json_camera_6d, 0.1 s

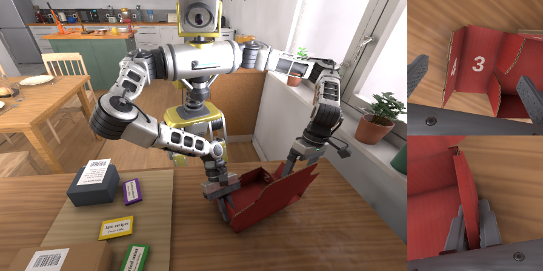R 78 250 573, 27 96 0, -90 25 -35, 11. L 318 123 622, -14 87 48, -89 11 -45, 110. Base. Camera 564, 1 -81 -59
{"right": {"position": [0.078, 0.250, 0.573], "rotation": [0.337, -0.095, -0.937, -0.902, 0.252, -0.350], "gripper": 0.011}, "left": {"position": [0.318, 0.123, 0.622], "rotation": [0.445, 0.487, -0.752, -0.885, 0.110, -0.452], "gripper": 0.110}, "base": [0.000, 0.000, 0.000]}

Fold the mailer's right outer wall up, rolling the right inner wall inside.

{"right": {"position": [0.076, 0.264, 0.580], "rotation": [0.337, -0.124, -0.933, -0.898, 0.254, -0.358], "gripper": 0.021}, "left": {"position": [0.319, 0.126, 0.622], "rotation": [0.445, 0.490, -0.750, -0.885, 0.111, -0.453], "gripper": 0.110}, "base": [0.000, 0.000, 0.000]}
